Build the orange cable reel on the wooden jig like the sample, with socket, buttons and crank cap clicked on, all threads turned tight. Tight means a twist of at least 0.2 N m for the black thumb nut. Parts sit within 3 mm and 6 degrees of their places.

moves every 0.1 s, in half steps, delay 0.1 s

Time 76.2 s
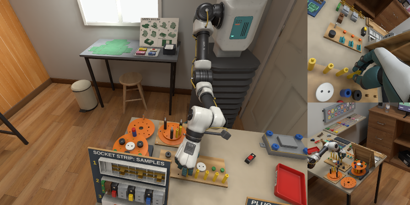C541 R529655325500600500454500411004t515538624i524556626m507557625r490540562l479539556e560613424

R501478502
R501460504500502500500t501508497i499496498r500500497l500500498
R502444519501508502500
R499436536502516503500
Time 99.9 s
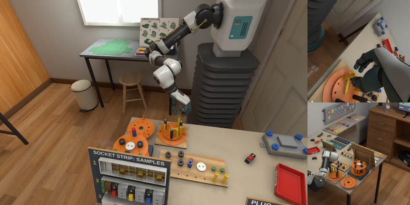C541 R528645394490597477599508492020t515529624i524564625m506564625r490540566l479539560e500603482

R500524493
R500522493
R501516494
R500510497
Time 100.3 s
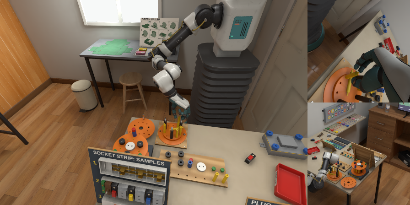C541 R528650392490597477599508492020t515529624i524564625m506564625r490540566l479539560e504608481

R502504499
hold
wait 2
Rt500505500i500497501m500495500
R502500499
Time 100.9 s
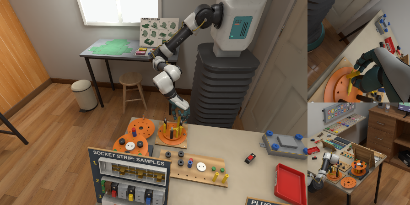C541 R528651392490597477599508492020t515530624i524564625m506564625r490540566l479539560e505609481

Rt500505500i500495500m500495500
Rt500504500i500494500m500495500
Rt500504500i500494500m500495500
Rt500504500i500494500m500495500
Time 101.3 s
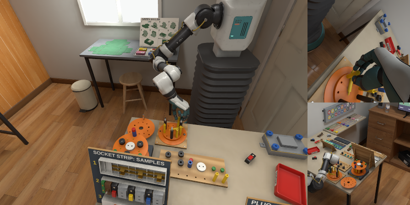C541 R528651392490597477599508492007t515536624i524558626m506557626r490540566l479539560e505609481

Rt500499500i500495500m500499500
Rt500505498i499497498m500498498l500500499
R503498500t501510497i499497498m500497498r500500497l500500497
Rt501510497l501500497
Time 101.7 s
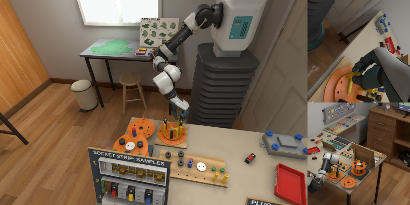C541 R528651392490597477599508492005t515536624i524555626m506555625r490540566l479539559e505609481

Rt501507498m500498499r500500497
Rr500500497l501501498
R503494500l500500498
R505478504m500497499r500500497l500500498
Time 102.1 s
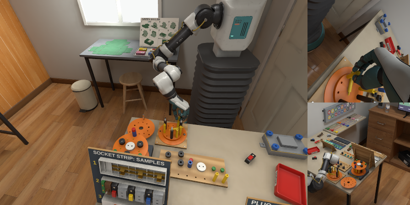C541 R528651392490597477599508492004t515537624i524556626m506555625r490540562l479540556e505609481

R505462506r500501498l500501498
R500454503502506499500r500501498
R495456496500516497500l500501499
R494466492499526496500t501507498r499501498l500501499
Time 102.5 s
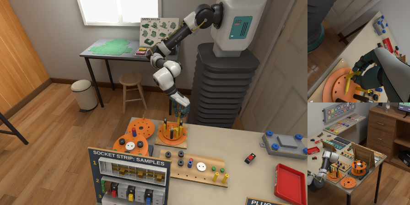C541 R528644393490597478599508488004t515537624i524556626m507555625r491541559l479541553e498600482

R497480492501532494500i499496499
R497486492501536494500l500500499
R496488491501538494500m499496498r500501499l500500499
R494488489499538496500
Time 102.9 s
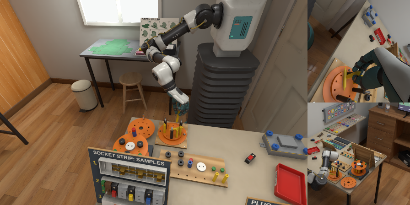C541 R526640391488597481593504465004t515537624i524556626m507555625r490542557l478541552e493592485

R493488488499536496500
R493490488501536494500t501508498i498495498
R492490489501538494500r500501499
R492492489499538496500t501508497l500500499
